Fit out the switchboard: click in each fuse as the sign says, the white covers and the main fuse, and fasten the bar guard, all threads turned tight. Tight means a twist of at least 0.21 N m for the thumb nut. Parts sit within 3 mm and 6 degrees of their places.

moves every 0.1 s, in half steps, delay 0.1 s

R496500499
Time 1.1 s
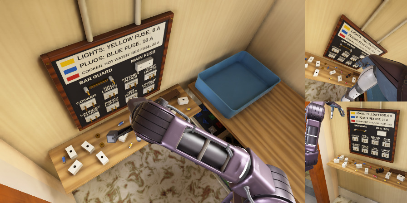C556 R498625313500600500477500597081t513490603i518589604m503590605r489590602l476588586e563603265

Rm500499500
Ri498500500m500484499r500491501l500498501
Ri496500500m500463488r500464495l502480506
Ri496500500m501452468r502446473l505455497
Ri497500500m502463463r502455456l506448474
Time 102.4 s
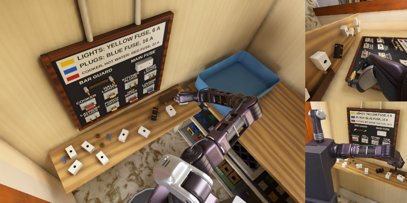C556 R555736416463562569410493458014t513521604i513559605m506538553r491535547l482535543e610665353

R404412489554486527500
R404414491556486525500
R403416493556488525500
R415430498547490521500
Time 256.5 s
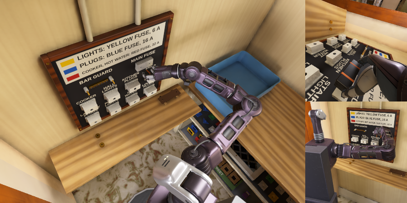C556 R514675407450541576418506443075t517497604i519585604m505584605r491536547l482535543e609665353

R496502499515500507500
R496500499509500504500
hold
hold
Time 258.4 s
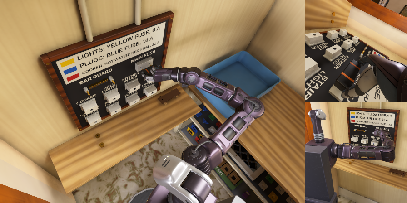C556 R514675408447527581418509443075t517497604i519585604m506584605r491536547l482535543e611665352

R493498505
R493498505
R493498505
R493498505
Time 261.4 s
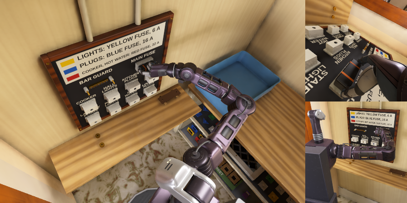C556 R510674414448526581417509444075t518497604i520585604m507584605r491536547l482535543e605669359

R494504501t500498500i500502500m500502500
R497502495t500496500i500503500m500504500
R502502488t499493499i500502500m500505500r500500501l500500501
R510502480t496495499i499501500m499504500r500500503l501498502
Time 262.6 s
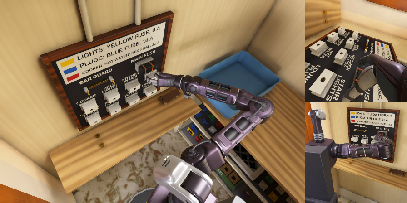C556 R522687407463545581407488465081t513489603i520589604m505590605r492534554l482533549e613654345

R537566511453534513500
R537566517452534515500
R538568524450534515500r500499501
R537568528451534513500
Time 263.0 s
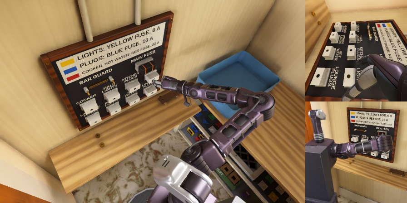C556 R531702409476568569405471495081t512489603i520589604m505590605r492534555l482533550e611648345

R536568534451532513500
R535568539451532513500
R534570547451530513500
R533572551451530511500
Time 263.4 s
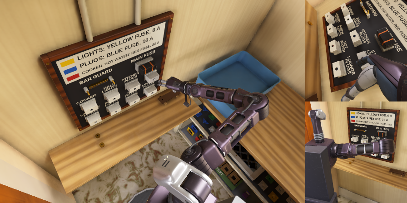C556 R539717415481587546411465529081t512489603i520589604m505590605r492534556l482533550e610655349

R530576555457530510500
R527582558462530505500
R525588562469532500500
R523594561474532495500
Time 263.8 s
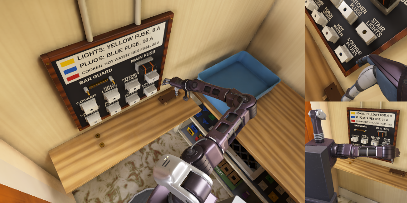C556 R546734426481596520423473557081t512489603i520589604m505590605r492534556l482533550e606668357

R519602559482532490500
R516604554488532488500
R512592541494526487500
R507572528498518487500
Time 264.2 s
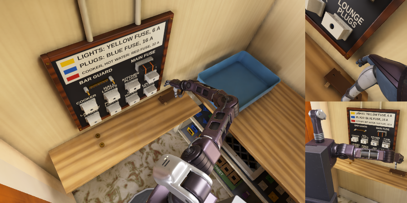C556 R550754438489599508437487577081t512489603i520589604m505590605r492534556l482533550e597683365

R504546513
R501524504
hold
R498500498
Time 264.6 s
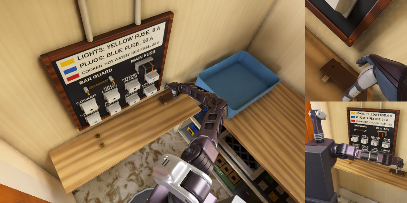C556 R552766442495600507443491582081t512489603i520589604m505590605r492534556l482533550e591692367

hold
hold
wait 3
R498496498
hold
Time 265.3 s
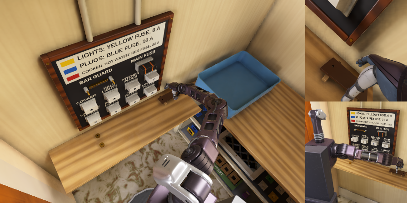C556 R552766442495600507443491581081t512489603i520589604m505590605r492534556l482533550e591692367

hold
R498498498
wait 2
R499504496t500507501i500490501m500495500
R499512496
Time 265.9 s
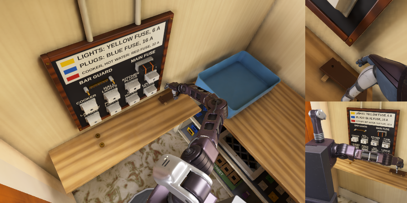C556 R552766442495600508443491581081t512489603i520589604m505590605r492534556l482533550e591692367

R499518496t500506501m500495500
R499522496t500503501i500493500m500495500
R499522496i500493500m500495500
R498518498t500496499i500493500m500495500
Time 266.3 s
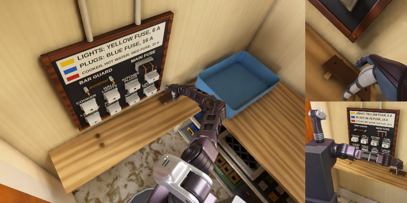C556 R552770442495600507443491581071t513497605i520577605m505583605r492534556l482533550e590694367

R498512500t500494498i500493500m500495500
R496508497t500495499i500494500m500495500
R498502498i500494500m500495500
Ri500495500m500495500
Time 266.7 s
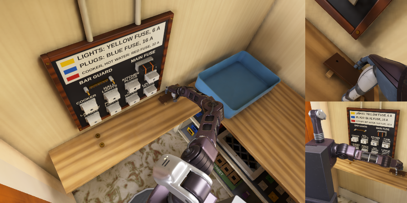C556 R552773442495600507443491581069t512492604i520569605m505577605r492534556l482533550e588697367

R498498498i500495500m500495500
Ri500496500m500495500
Ri500495500m500495500
Rm500495500
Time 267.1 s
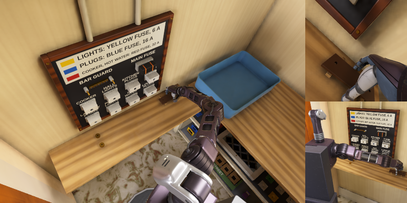C556 R552773442495600507443491581064t512491604i520564605m505571605r492534556l482533550e588697367

Ri500496500m500495500
Ri500496500m500495500
Ri500496500m500495500
Ri500496500m500495500
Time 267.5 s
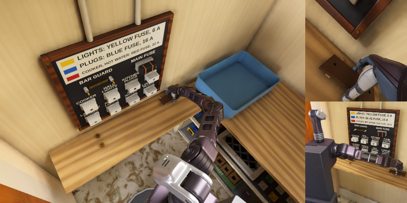C556 R552773442495600507443491581058t512491604i520559605m505565605r492534556l482533550e588697367

Ri500496500m500495500
Ri500496500m500495500
Ri500496500m500495500
Ri500496500m500495500
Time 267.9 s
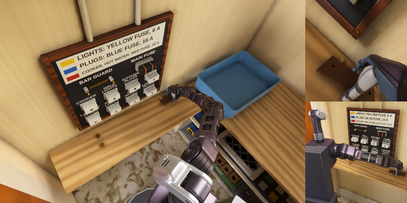C556 R552773442495600507443491581053t512491604i520555605m505559605r492534556l482533550e588697367

Ri500496500m500495500
Ri500496500m500495500
Ri500495500m500495500
Ri500501500m500495500
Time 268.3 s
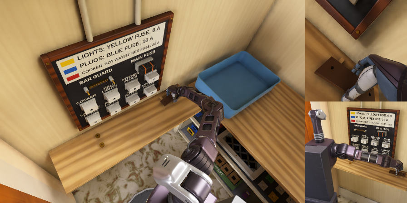C556 R552773442495600507443491581048t512491604i520551605m505553605r492534556l482533550e588697367

Ri500501500m500495500
Rt500505502i500498500m500499500
Rt500515503i499493498m500496498r500500499l500500499
Rt500525503i498489496m500492495r500500497l500500498
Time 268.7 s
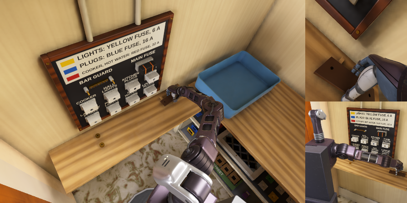C556 R552773442495600508443491581047t513491604i520550606m505551606r492534556l482533550e588697367

Rt501531502i497487494m499488493l501500498
Rt501529502l501500498
R498496498i498486495m499487494r500500498l501500498
R497486495r500500498
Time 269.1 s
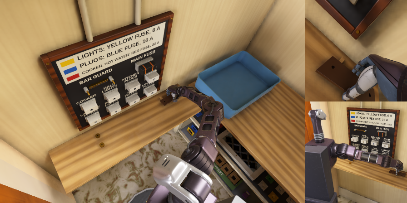C556 R552773442495600507443491581043t513495605i519550605m504551605r492533553l483533548e588697367

R495470493502500500500r500500498l500500498
R493448482509496504500
R486432467517490509500r500500498l500500498
R476422444524484515500
